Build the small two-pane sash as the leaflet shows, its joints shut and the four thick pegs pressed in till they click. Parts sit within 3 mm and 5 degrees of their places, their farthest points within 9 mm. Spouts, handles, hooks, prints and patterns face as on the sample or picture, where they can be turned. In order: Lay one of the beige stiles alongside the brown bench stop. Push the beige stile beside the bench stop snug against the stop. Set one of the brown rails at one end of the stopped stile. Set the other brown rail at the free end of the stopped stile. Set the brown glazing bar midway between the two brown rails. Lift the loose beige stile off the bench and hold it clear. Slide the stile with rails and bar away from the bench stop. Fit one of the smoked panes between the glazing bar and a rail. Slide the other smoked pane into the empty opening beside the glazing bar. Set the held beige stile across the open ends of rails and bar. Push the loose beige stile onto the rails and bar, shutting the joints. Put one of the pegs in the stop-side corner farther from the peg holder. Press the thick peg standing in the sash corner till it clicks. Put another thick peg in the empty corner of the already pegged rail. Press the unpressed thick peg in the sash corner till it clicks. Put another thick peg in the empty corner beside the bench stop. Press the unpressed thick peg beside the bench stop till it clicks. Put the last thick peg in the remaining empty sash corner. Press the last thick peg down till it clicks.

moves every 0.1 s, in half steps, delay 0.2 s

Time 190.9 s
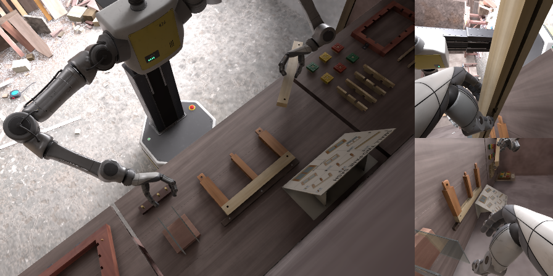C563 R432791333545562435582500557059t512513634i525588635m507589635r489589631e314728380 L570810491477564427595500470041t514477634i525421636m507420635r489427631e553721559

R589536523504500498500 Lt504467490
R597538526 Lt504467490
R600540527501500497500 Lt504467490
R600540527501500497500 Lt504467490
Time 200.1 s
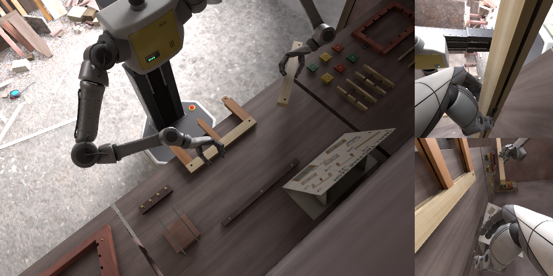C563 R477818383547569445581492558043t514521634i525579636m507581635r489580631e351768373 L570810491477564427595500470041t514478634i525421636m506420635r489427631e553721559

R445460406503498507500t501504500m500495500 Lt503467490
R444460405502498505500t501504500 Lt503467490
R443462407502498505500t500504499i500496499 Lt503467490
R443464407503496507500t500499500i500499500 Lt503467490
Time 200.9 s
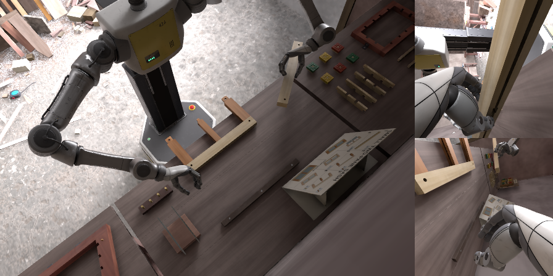C563 R454803345544575450578496563029t515527634i525572635m507573635r489574631e337726368 L570810491477564427595500470041t514478634i525421636m506420635r489427631e553721559

R453470425m500501501 Lt503467490
R467488442502498505500 Lt503467490
R484512459 Lt503467490
R498526472 Lt503467490
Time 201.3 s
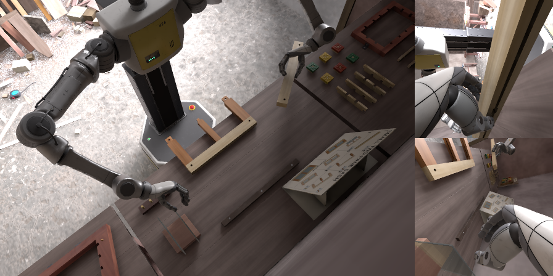C563 R444795327542578453577497564027t515529634i525572635m506573635r489574631e340709368 L570810491477564427595500470041t514478634i526421635m507420635r489427631e553721559

R503532483 Lt503467490
R504524494 Lt503467490
R499512498 Lt503467490
R499502503 Lt503467490
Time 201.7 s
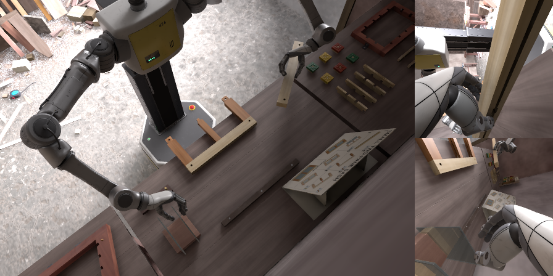C563 R443799320541579454576498564028t515529634i525572635m506573636r489574631e344711367 L570810491477564427595500470041t514478634i526421635m507420635r489427631e553721559

R499498503 Lt503467490
Lt503467490
Lt503467490
R498500501i500499500m500498500r500499500 Lt503467490
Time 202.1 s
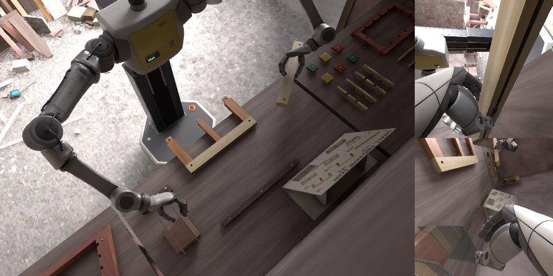C563 R443801319541579454577498564028t515529634i525572635m506573636r489574631e345713366 L570810491477564427595500470041t514478634i526421635m507420635r489427631e553721559

R502506499m500499500r500497500 Lt503467490
R505516498t500506499i500496499m500498499r500496500 Lt503467490
R510532493t500502501i500498500m500497500r500498500 Lt503467490
R513544490498502501500t499500500m500499500r500498500 Lt503467490
R515548489t500505498i500496499m500497499 Lt503467490
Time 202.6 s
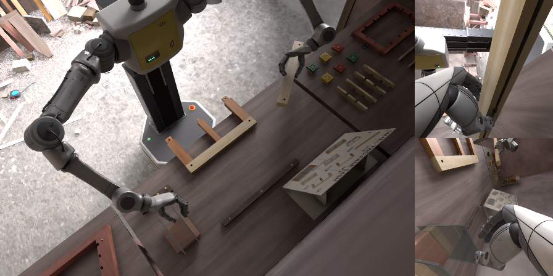C563 R444803319541579454577498564025t515530634i525571635m506571635r489571631e346714366 L570810491477564427595500470041t514478634i526421635m507420635r489427631e553721559

R511546486t500502500i500499500m500499500 Lt503467490
R506540489t500505499i500498499m500498499 Lt503467490
R504528494t500509498i499496499m500497499 Lt503467490
R501514497t500499501i500501501m500500501 Lt503467490
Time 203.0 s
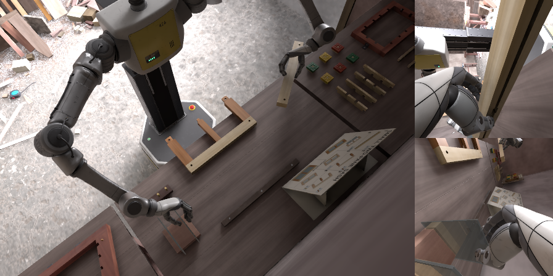C563 R447812316540579453577499564018t516534633i525567635m506568635r489569631e350722364 L570810491477564427595500470041t514478634i526421635m507420635r489427631e553721559

Rt499501500i500500501m500500501 Lt503467490
Rt499494502i501503501m500502501 Lt503467490
Rt500498501i500499500m500498500r500499500 Lt503467490
Rt500502501i500496500m500495500r500496500 Lt503467490
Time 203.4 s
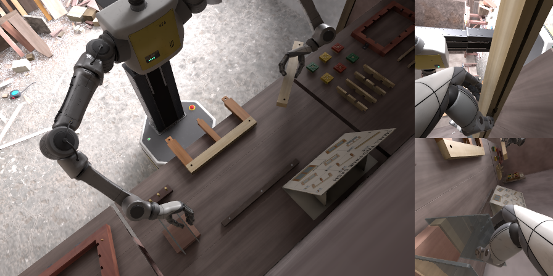C563 R448817315540579453577499564015t516536633i525567635m506568635r489569631e352726363 L570810491477564427595500470041t514478634i526421635m507420635r489427631e553721559

Rt501504500r500495500 Lt503467490
Rt501505500i500495500m500495500r500495500 Lt503467490
Rt501505500i500495500m500495500r500495500 Lt504467490
Ri500495500m500495500r500495500 Lt504467490m500514495
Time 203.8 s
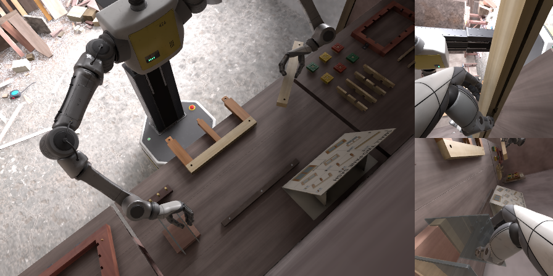C563 R448817315540579453577499564010t516537634i525564635m506563636r489565631e352726363 L570810491477564427595500470041t514478634i526421635m507420635r489427631e553721559

Rt501504500i500495500m500494500r500495500 Lt504467490
Rt501505500i500495500m500498500r500495500 Lt504467490
Rt501506498i499497499m500498499r500494500 Lt504467491
Rt501513495i499495497m500497498 Lt504467490
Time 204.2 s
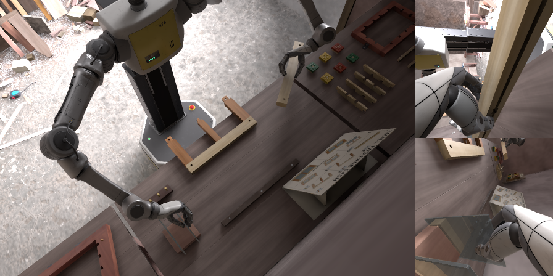C563 R448816315540579453577499564002t517541635i525558636m506558636r489559631e352726363 L570810491477564427595500470041t514478634i526421635m507421635r489427631e553721559

Rt502519492i498492496m500495497r500497499 Lt504467490
Rt502519492r500496498 Lt504466490m499513496
Rt502519493i498491497m499494498 Lt504466490
Rt502519493m499494497r500496498 Lt504466490
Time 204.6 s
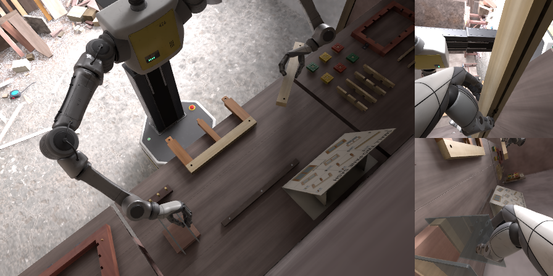C563 R448817315540579453577499564000t517542634i525557635m507558635r489557632e352726363 L570810491477564427595500470041t514478634i526422635m507421635r489427631e553721559

Rt502519493 Lt504466490
R498496501t502519492m500495497r500497499 Lt504466490
R498486501t502519493 Lt505466490
R498472501t502519493 Lt505466490
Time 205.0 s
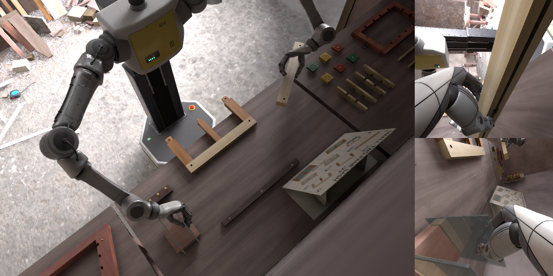C563 R448817315540579453577499564000t517542634i524557635m506557635r489556631e352726363 L570810491477564427595500470041t514478634i526422635m507421635r489427631e553721559

R498452501t501519493 Lt505466490
R497434503t501519493r500496498 Lt505466490
R497420503t501519493 Lt505466490
R497420503t501519493 Lt505466490
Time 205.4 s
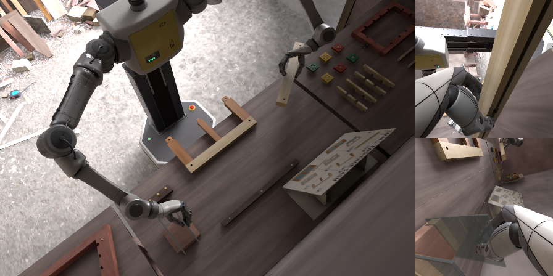C563 R448811315540579453577499564000t517542634i524557635m506557635r489557632e352722363 L570810491477564427595500470041t514478634i526422635m507421635r489427631e553721559

R496436502t501518493i499489495r500499499 Lt505466490
R498456501t501518493 Lt505466490
R497478499t501518493 Lt505466490
Rt501518493
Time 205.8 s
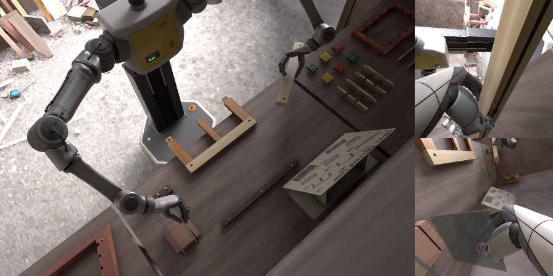C563 R448797315540578453577499564000t517543634i525558636m506557635r489556631e349712365 L570810491477564427595500470041t514478634i526422635m507421635r489427631e553721559

Rt501518493i497490496
R497494503t501518493
Rt501518493
Rt501518493 B494501500
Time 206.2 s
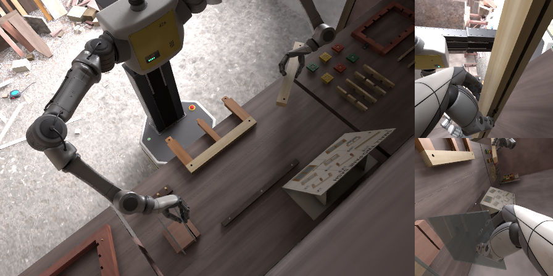C563 R448796315540579453577499564000t517543634i525558635m506557635r489556631e349710365 L570810491477564427595500470041t514478634i526422635m507421635r489427631e553721559

Rt501518493r500499500 B484502500
Rt501518493 B471504500
Rt500518493 B460506500
Rt500517494r500498499 B449507501
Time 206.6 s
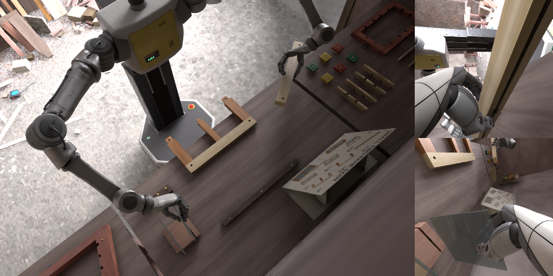C563 R446796318540579453577499564000t517543634i524559636m506557635r489556631e348710368 L568811493477564427595500470041t514478634i526422635m507421635r489427631e552721561

Rt500517494 B441508501
Rt500517493 B436509501
Rt500517493 B434510500
Rt500518493 B434509500
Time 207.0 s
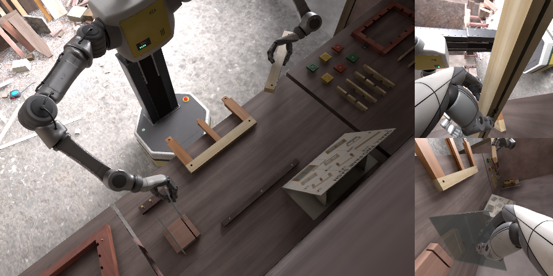C563 R434795337540578453577499564000t517543634i524559636m506557635r489556631e337710385 L556810514477564427595500470041t514478634i526422635m507421635r489427631e541720579

Rt500517494 B437509500
Rt500517494 B442508500
Rt500517494 B450507500
Rt500517493 B459506501
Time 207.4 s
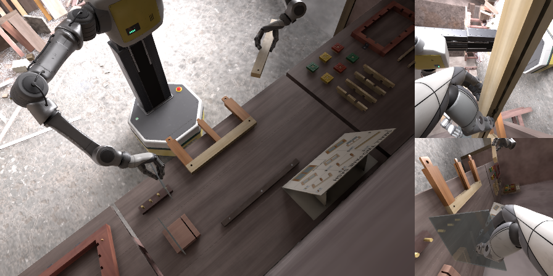C563 R420795361540579453577499564000t517543634i524559636m506557635r489556631e323710408 L541810537477564427596500470041t514478634i526422635m507421635r489427631e527721602

Rt500517493 B470504501
Rt500517493 B483502500
Rt500517493
Rt500517494
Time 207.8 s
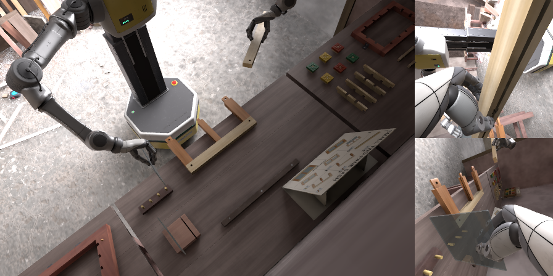C563 R412795374540578453577499564000t517543634i524559636m506557635r489556631e314710423 L533810551478564426596500471041t514478634i526422635m507421635r489427631e517721617

Rt499517494
Rt499517494m500495498r500499500
Rt499517493
Rt499517493
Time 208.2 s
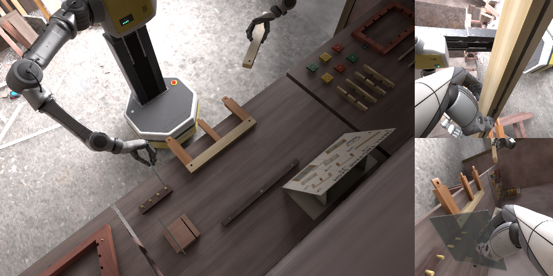C563 R412796373540579453577499564000t517543634i524559636m506557635r489556631e313710424 L533811549477564427596500470041t514478634i526422635m507421635r489427631e516721618

Rt499517493r500498499
Rt499517493r500497499
Rt499517493
Rt499517493r500498499
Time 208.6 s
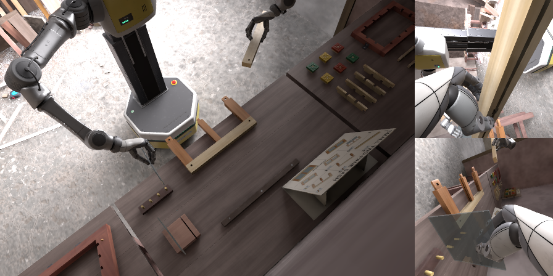C563 R411795374540578453577499564000t517543634i524559636m507557636r489556631e313710424 L533810551478564427596500470041t514478634i526422635m507421635r489427631e516721618

Rt499517493
R499496513496498500500t499517493
R503502525489494500500t499517493 Lt508466490m499512497
R509510544481490502500t499517493
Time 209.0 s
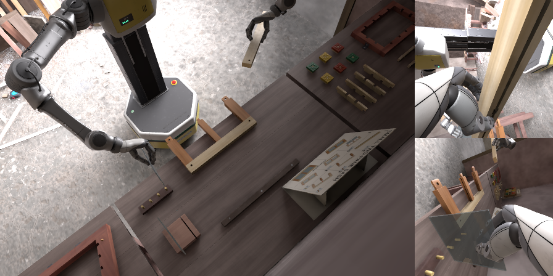C563 R412795374540578453577499564000t517543634i524559636m507557636r489556631e313710424 L533810550477564427596500470041t514478634i526422635m507421635r489427631e516721618

R514514560476486504500t499517493
R517518571471482504500t499517494
R517518578467480504500t499517494
R516520580467480504500t499517493 Lt508466490i497521494m499513496
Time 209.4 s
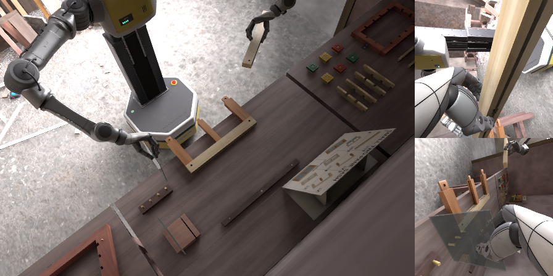C563 R414798383543572445571511569000t517543634i524559636m507557636r489556631e310712424 L533810550477564427596500470041t514478634i526422635m507421635r489427631e516721618

R517520578467480504500t499517493 Lt508466490
R517520578467480504500t498517493 Lt508466489
R519520577467480504500t498517493 Lt508466490
R517520578467480504500t498517493 Lt508466490
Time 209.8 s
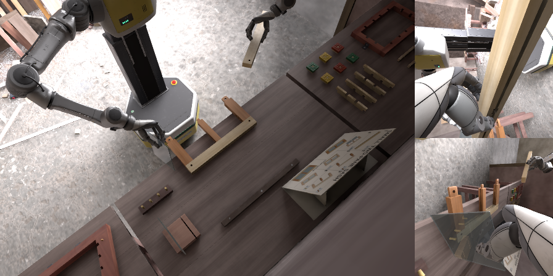C563 R419802398549559436561530573000t517543634i524559636m507557636r489556631e306718425 L533810550477564427596500470041t514478634i525421635m507421635r489427631e516721618

R517520576467480504500t498517493 Lt508466490
R517520576467480504500t498517493r500499500 Lt508466490
R518520575467480504500t498517493i499488495 Lt508466490
R518522575468480506500t498517493 Lt508466490
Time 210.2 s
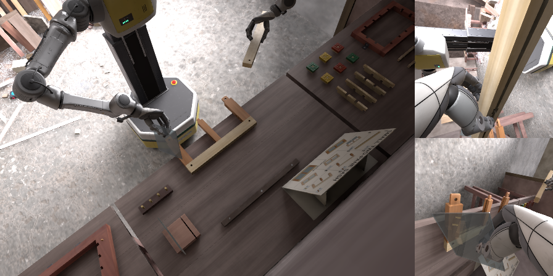C563 R423806414557544430549550571000t517543634i524559636m507557636r489556631e309724423 L533810550477564427596500470041t514478634i525421635m507421635r489427631e516721618

R517522576468480506500t498517493r500498499 Lt508466490
R516520574467482504500t498517493i497490496 Lt508466490
R516520574465482505500t498517493 Lt508466490
R518522573465480505500t498518493 Lt508466490
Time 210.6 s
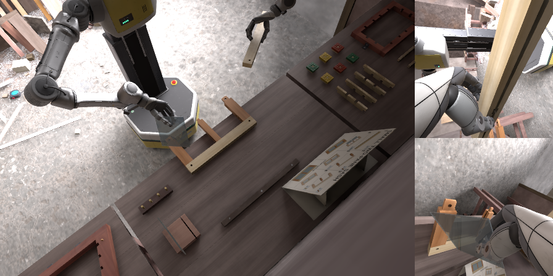C563 R428811429565530430537567564000t517542634i526558635m507557636r489555631e319730421 L533810550477564427596500470041t514478634i525421635m507421635r489427631e516721618

R518522573467480504500t498517494r500499500 Lt508466490
R518522573467480504500t498517494e579540504 Lt508466490
R515520572467482504500t498517494e587536509 Lt508466490
R518520573465482505500t498517493r500499499e586540512 Lt508466490
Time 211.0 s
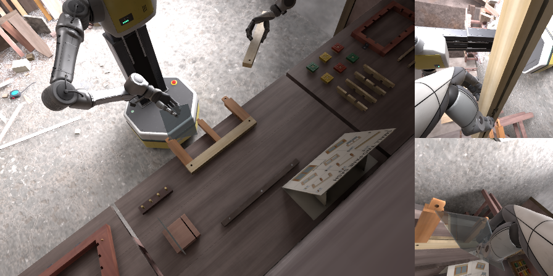C563 R432815444574515434527582550000t517543634i525559635m507557635r489554631e332738421 L533810550478564427596500470041t514478634i525421635m507421635r489427631e516721618

R517520571465482505500t498517493e585544519 Lt508466490
R517520571465480505500t498517493 Lt508466490
R517518571467480504500t498517493i498488495 Lt508466490
R517520571467482504500t498517494 Lt508466490
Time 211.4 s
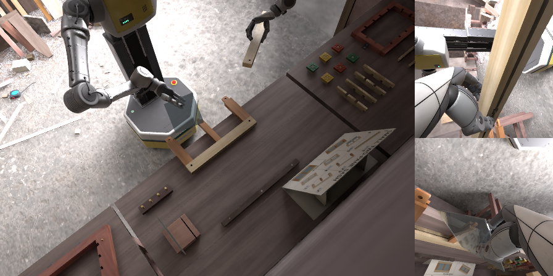C563 R437819460582502443519593531000t517543634i525559636m507557635r489554630e349747423 L533810550477564427596500470041t514478634i525421635m507421635r489427631e516721618

R517520571467482504500t498517494e554564537 Lt508466490
R519520571465482505500t498517494r500501500e549564540 Lt508466490
R518520569465482505500t498517494e556552543 Lt508466490
R518518569467480504500t498517493i499489496e560542545
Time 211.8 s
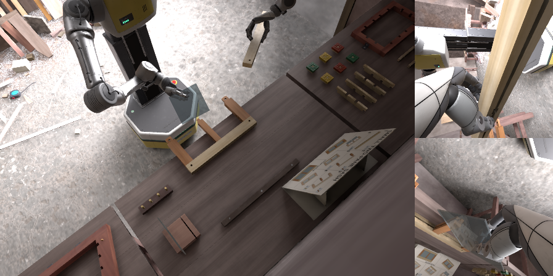C563 R441824475589493455513599510000t517543634i524559635m507557635r489553630e363758430 L533810550477564427596500470041t514478634i525421635m507421635r489427631e516721618

R518520569467480504500t498517493i499488495e540554545
R516530559471484504500t498517493i498489496e529554544
R511540548477488504500t498517494e512556541
R504552529486492502500t498517493i498489496e491558533
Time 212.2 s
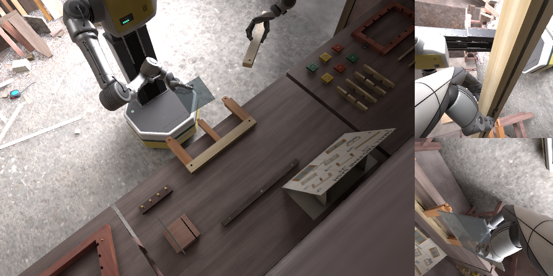C563 R446829490595487471509599488000t517543634i526559635m507557635r489554630e373769439 L533811550477564427596500470041t514478634i525421635m507421635r489427631e516721618

R499560513t498517493i498487495
R496554502497498499500t498517493
R497538499t498517494i498488496
R497520499t498517494i499489496
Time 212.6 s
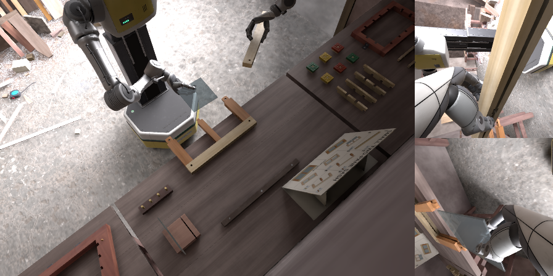C563 R447840495596486476509598480000t517543634i525560636m507557635r489554630e373781446 L533810550478564427596500470041t514478634i525421635m507421635r489427631e516721618

Rt498517494
Rt498517494
Rt498517493
Rt498517493
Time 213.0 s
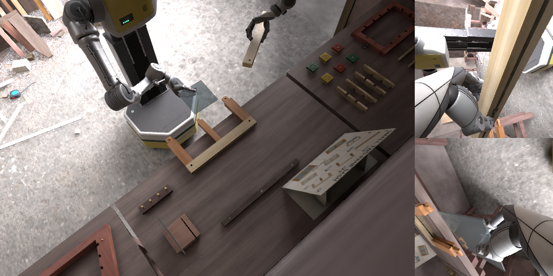C563 R447844495596486477509598480000t517543634i525559636m507557635r489554630e372783448 L533810550477564427596500470041t514478634i525421635m507421635r489427631e516721618

R499500498497498493500t498517493e487514506
R502504495495496485500t498517494e471528509
R504506489494496481500t498517494i498489496
R509504485494496483500t498517494
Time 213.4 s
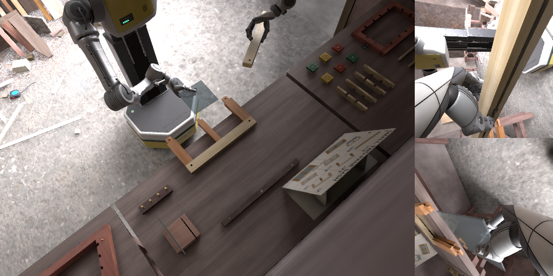C563 R448844495596483477512597479000t517543634i526559636m507557635r489554630e371784448 L533810550477564427596500470041t514478634i525421635m507421635r489427631e516721618

R518502477t498517493
R524498470t498517493
R523496468t498517493
R519496474t498517494
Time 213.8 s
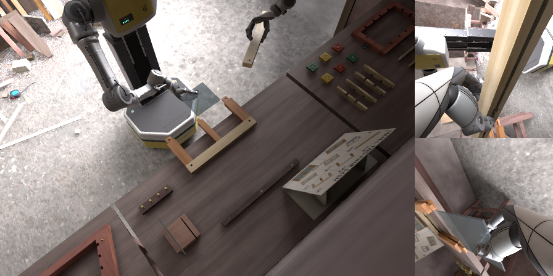C563 R451846491595474480521595477000t517543634i526559636m507557635r489554630e368787449 L533810550477564427596500470041t514478634i525421635m507421635r489427631e516721618

R509496485t498517494
R502496495t498517494
Rt498517493i497488495
Rt498517493i497489496
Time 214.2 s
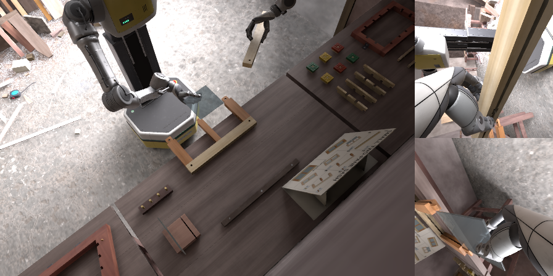C563 R454845486595474480521595477000t517543634i526559636m507557635r489554630e369784447 L533810550477564427596500470041t514478634i525421635m507421635r489427631e516721618

Rt498517493
R499496498t498517494
R502496495499498498500t498517494i499487495
R503496492t498517494
